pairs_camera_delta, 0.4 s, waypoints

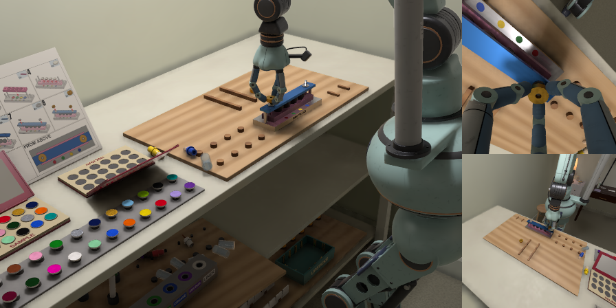R 107 -151 1639, 2 87 49, -50 44 -75, 22, tips 0 -19 145, 17 9 146, -16 9 145. Base. Camera 779, -1 -87 -50

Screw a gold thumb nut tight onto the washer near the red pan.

position x=-1 y=+3 z=+2 rotation rx=+0.6 ry=+24.7 rz=+14.6 grip=-15 thumb thumb_x=+0 thumb_y=+10 thumb_z=-5 index index_x=-13 index_y=-7 index_z=-7 middle middle_x=+13 middle_y=-8 middle_z=-7
